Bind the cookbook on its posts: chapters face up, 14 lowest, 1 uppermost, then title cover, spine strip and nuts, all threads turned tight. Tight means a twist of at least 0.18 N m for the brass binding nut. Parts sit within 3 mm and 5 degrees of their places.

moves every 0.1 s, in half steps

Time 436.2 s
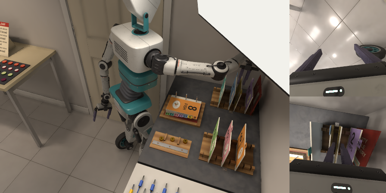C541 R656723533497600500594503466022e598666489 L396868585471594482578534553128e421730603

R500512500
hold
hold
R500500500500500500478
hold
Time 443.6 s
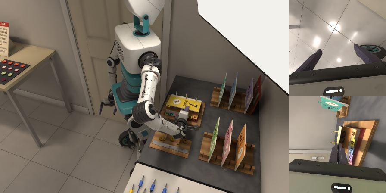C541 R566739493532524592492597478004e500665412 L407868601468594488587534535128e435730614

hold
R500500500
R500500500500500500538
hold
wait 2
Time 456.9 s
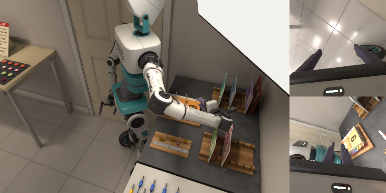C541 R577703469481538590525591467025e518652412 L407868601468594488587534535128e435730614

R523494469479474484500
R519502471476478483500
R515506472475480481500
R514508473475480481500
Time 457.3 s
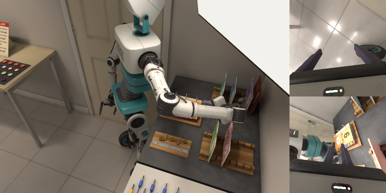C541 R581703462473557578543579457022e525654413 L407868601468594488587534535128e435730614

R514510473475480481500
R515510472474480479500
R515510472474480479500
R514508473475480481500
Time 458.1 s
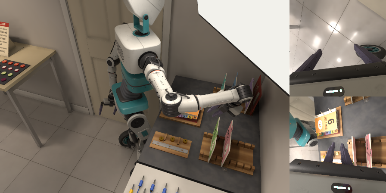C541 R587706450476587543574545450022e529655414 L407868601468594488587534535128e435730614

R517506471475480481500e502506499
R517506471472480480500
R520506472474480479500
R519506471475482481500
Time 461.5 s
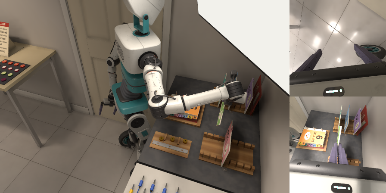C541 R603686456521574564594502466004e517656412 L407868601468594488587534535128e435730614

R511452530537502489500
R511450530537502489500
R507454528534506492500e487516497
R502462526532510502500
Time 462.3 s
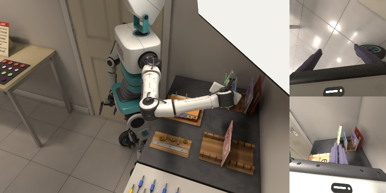C541 R602673466533543584584526453004e507659411 L407868601468594488587534535128e435730614

R480498514516520528500
R480500514516520528500
R477508516516520528500
R473516518516518528500
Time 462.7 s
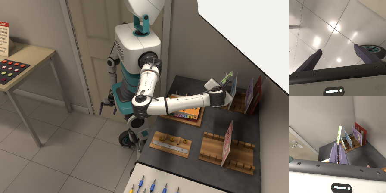C541 R597674470537541583568549446004e499656412 L407868601468594488587534535128e435730614

R470524521519516529500
R468534525519514531500
R464544527518512531500
R459554529517510530500
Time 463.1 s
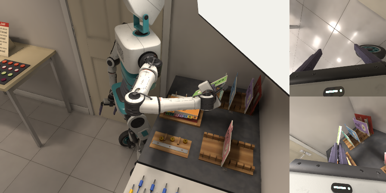C541 R591681475537538585551568447004e491654414 L407868601468594488587534535128e435730614

R455562531519510531500
R454566534519508531500e477504507
R454568534519506531500e480506505
R454568534519506531500e488504504
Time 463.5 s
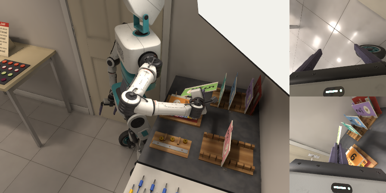C541 R580698483535532588527586458004e485655416 L407868601468594488587534535128e435730614

R452570535518508531500e488500504
R454568534519508533500
R454568534520506532500
R455570535519506531500
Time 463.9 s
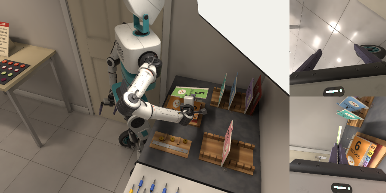C541 R571711490533527590506595469004e484656416 L407868601468594488587534535128e436730614

R463568529515506526500
R475566517508504516500
R487550506504502507500
R496524502
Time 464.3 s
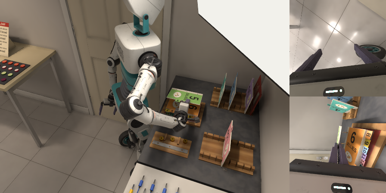C541 R565725494533524591492597477004e487661415 L407868601468594488587534535128e436730614

hold
hold
hold
hold
R501510497503500501500
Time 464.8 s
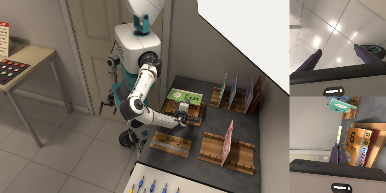C541 R565725494533525591492597477004e488661415 L407868601468594488587534535128e436730614

R502520495e506520499
R503528496e508524498
R502534499
R500540500
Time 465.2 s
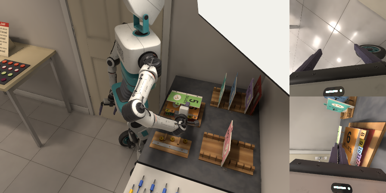C541 R566730493533523591492597478004e490666414 L407868601468594488587534535128e435730614

R500540500
R500526500
hold
hold
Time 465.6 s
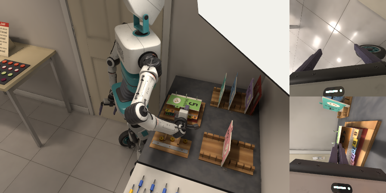C541 R566737493533524591492597478004e492669414 L407868601468594488587534535128e435730614

hold
R500500500500500500538
hold
hold
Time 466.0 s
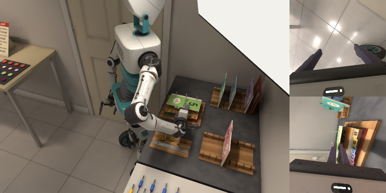C541 R566737493533524591492597478020e492669414 L407868601468594488587534535128e435730614

hold
hold
hold
R496498488
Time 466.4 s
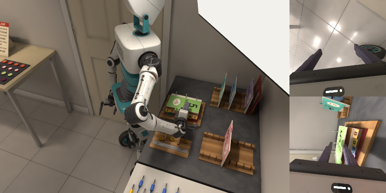C541 R565737493533524591492597478042e492669414 L407868601468594488587534535128e435730614

R489498470
R487478464
R491440478
R498418496495492498497
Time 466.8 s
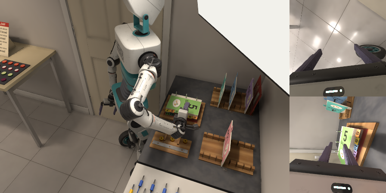C541 R563728487532525591492597477042e487663415 L407868601468594488587534535128e435730614

R506422513488482495500e503454501
R511438523485474492496
R511452526482472491500
R511462526482470491497
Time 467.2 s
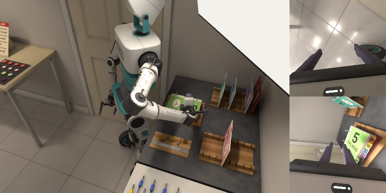C541 R566715492516536592503593463035e491653414 L407868601468594488587534535128e435730614

R512464525482470491500
R512462525482470491500
R512462525481470489500
R513464522481472489495
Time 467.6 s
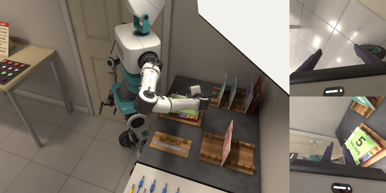C541 R568707497498549587520586453030e502650412 L407868601468594488587534535128e435730614

R513464522482472491500
R515462522482470491500
R515462522480470492500
R515464522480472492495
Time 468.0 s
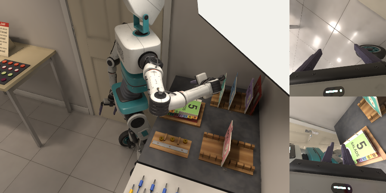C541 R571699502483562577536576447025e516652412 L407868601468594488587534535128e435730614

R518466522481472489500
R524472526481472489500
R532478529480472487500
R543488532478472486500
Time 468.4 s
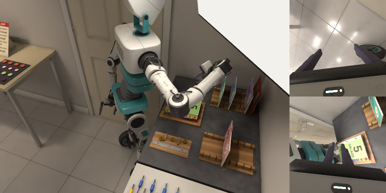C541 R577693508474575561555564446025e537658416 L407868601468594488587534535128e435730614

R552498537478474486500
R561508543479476484497e614522569
R571516545478478482500e604510580
R578520549477480480500
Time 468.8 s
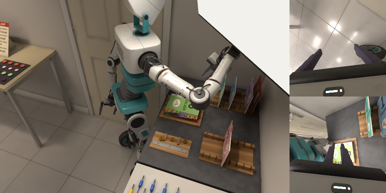C541 R590695516473585545569549447022e563663431 L407868601468594488587534535128e436730614

R584528552477480480500
R586530553477480480500
R588530552476480478500
R588530552476478478500
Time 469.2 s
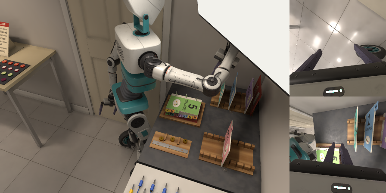C541 R609701527481595525583529452022e580663454 L407868601468594488587534535128e436730614

R591530553478478478500
R590534552478480478500
R584538548479482479500
R566548539483484484500
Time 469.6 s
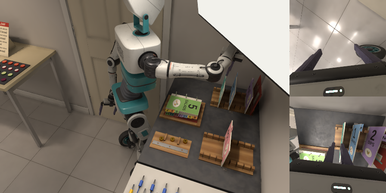C541 R627708538492600505592509462022e588660478 L407868601468594488587534535128e436730614

R540562523490490489500
R519570506496496493500
R507568501
R502550499
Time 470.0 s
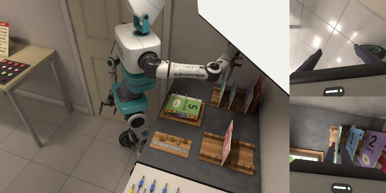C541 R633723542497600500594503466022e588664483 L407868601468594488587534535128e436730614

R500522500
hold
hold
R500500500500500500478
hold
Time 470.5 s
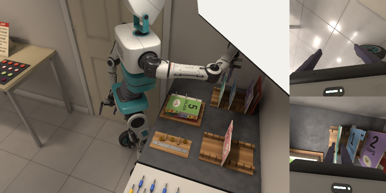C541 R633724542498600500594502466022e588666483 L407868601468594488587534535128e436730614

hold
hold
hold
hold
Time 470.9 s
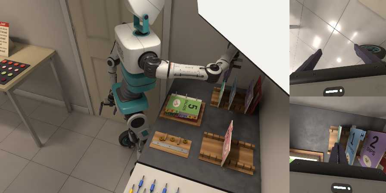C541 R633724542498600500594502466004e588665483 L407868601468594488587534535128e436730614

R500484500
R500456500
R498434492506500499500
R495424480517500494500
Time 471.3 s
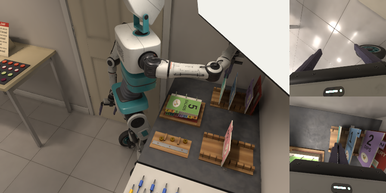C541 R633714541499600504594503466004e588662481 L407868601468594488587534535128e436730614

R492432470527500491500
R489446465531500491500
R486456462533502490500
R486456462534502488500
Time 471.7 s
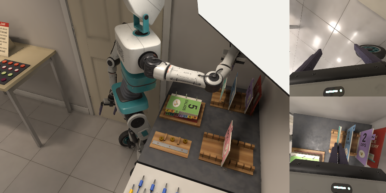C541 R630702533508596528594502466004e583662460 L407868601468594488587534535128e436730614

R488456461534500488500
R488454461535500489500
R488454461535500489500
R487454460534500488500
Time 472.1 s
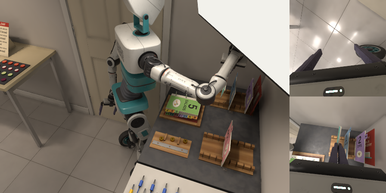C541 R627692524517584552594502466004e571665440 L407868601468594488587534535128e436730614

R487454460532500489500
R487454460533500490500
R485456461534502492500
R479460461534506497500
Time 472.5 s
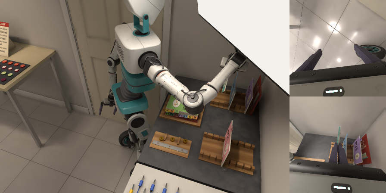C541 R624682515523566571594504466004e555664425 L407868601468594488587534535128e436730614

R471476468528508506500
R463500480517512521500
R461518493511514530500
R461524497507514532500
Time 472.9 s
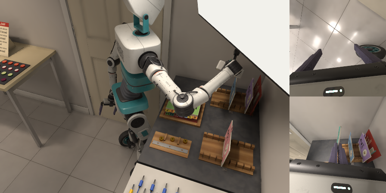C541 R616682512520560577588524458004e543659418 L407868601468594488587534535128e436730614

R461526497503514534500
R459526498503514534500
R459528498505514533500
R458528496505514533500
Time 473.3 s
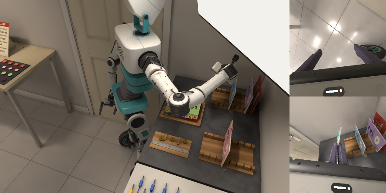C541 R607688511514562578573546450004e538657416 L407868601468594488587534535128e436730614

R457528494508514534500e470492488
R456530493511516532500
R454530489514516529500
R453532485513518527500
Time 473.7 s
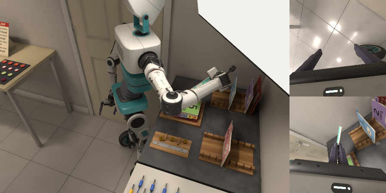C541 R597695509509557582554566448004e529654414 L407868601468594488587534535128e435730614

R451534482517518525500
R450536480519520524500
R451536477520520522500
R451536477520520522500
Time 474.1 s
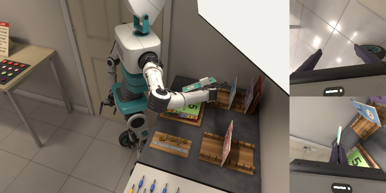C541 R586703504514546588533581452004e516648412 L407868601468594488587534535128e435730614

R451536477521520521500
R451538477521520521500e446504500
R453538476521520521500e449508501
R450538476520520522500e451506504
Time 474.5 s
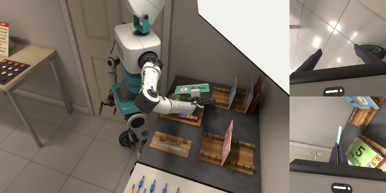C541 R576711499522534591512592463004e504648412 L407868601468594488587534535128e436730614

R450540476520520522500
R452538475521520521500
R461544479518516518500
R473554486511510513500
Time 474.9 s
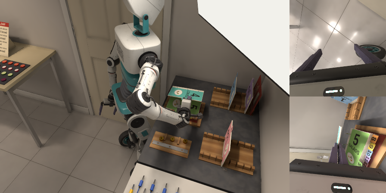C541 R566721494531524592494597476004e495651413 L407868601468594488587534535128e435730614

R486546494506504508500
R495522498502502504500
hold
R500498500
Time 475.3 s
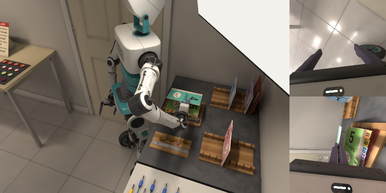C541 R565725494532524592492597477004e497654413 L407868601468594488587534535128e435730614

hold
R501504497
R503514496
R503522496
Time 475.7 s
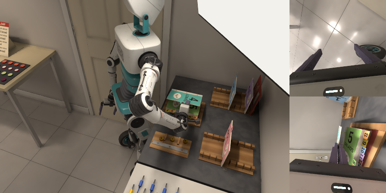C541 R566727494532524592492597477004e497655413 L407868601468594488587534535128e435730614

R501526497
R502532499
R500538500
R500530500
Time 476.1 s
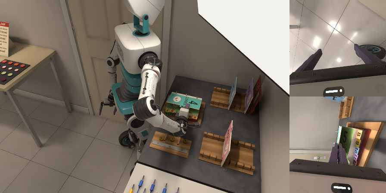C541 R566735493532524592492597478004e502659412 L407868601468594488587534535128e435730614

R500514500
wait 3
R500500500500500500538
hold
hold
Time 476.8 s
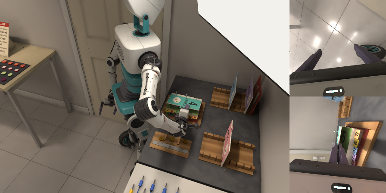C541 R566736493532524592492597477004e503660412 L407868601468594488587534535128e435730614

hold
hold
hold
hold
hold
